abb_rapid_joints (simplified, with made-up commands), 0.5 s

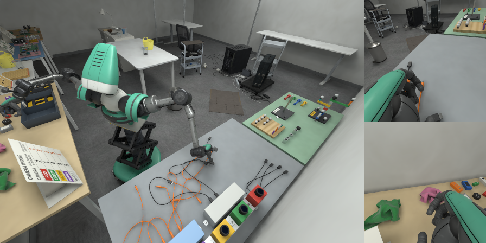R joints 75 112 -43 125 75 -74 95, 437 -468 1108, 45 21 -87, 43 -90 0, 21, tips 17 22 106, 17 72 107, 7 44 75, -10 40 66, -22 39 60. L joints 41 123 -83 97 -97 79 5, 37 735 866, -13 48 -86, 97 22 -2, 33, tips 16 -14 111, 15 -81 114, 6 -43 75, -10 -40 66, -21 -39 60. Torso joints 212. Base. Camera 697 756 1748, -69 -27 -68, -38 92 2
T_ROB_R: MoveAbsJ [74.6,111.6,-43.5,125.0,75.4,-73.7,95.4], v10, fine, tool0;
T_ROB_R: g_MoveTo 20.7;
T_ROB_R: Set_thumb [16.6,22.0,106.4];
T_ROB_R: Set_index [16.7,71.5,107.2];
T_ROB_R: Set_middle [6.5,44.0,74.7];
T_ROB_R: Set_ring [-9.8,40.4,65.7];
T_ROB_R: Set_little [-21.5,39.3,59.8];
T_ROB_L: MoveAbsJ [40.7,123.1,-83.3,97.1,-96.9,78.7,5.1], v10, fine, tool0;
T_ROB_L: g_MoveTo 33.1;
T_ROB_L: Set_thumb [16.0,-13.7,110.7];
T_ROB_L: Set_index [15.3,-80.5,114.3];
T_ROB_L: Set_middle [5.7,-43.1,74.9];
T_ROB_L: Set_ring [-9.9,-39.8,65.6];
T_ROB_L: Set_little [-21.3,-38.8,59.8];
Set_torso [211.7];
Set_base [0.0,0.0,0.0];

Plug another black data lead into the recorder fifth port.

T_ROB_R: g_MoveTo 21.1;
T_ROB_R: Set_thumb [16.2,22.2,106.5];
T_ROB_R: Set_index [16.5,71.6,107.2];
T_ROB_R: Set_middle [6.6,44.0,74.8];
T_ROB_R: Set_ring [-9.8,40.4,65.8];
T_ROB_R: Set_little [-21.4,39.3,59.8];
T_ROB_L: MoveAbsJ [39.8,119.2,-85.6,95.1,-97.6,75.9,6.9], v80, fine, tool0;
T_ROB_L: g_MoveTo 21.4;
T_ROB_L: Set_thumb [16.6,-21.6,105.9];
T_ROB_L: Set_index [16.8,-70.7,107.5];
T_ROB_L: Set_middle [5.7,-43.1,73.9];
T_ROB_L: Set_ring [-9.9,-39.8,66.4];
T_ROB_L: Set_little [-21.2,-38.8,59.3];
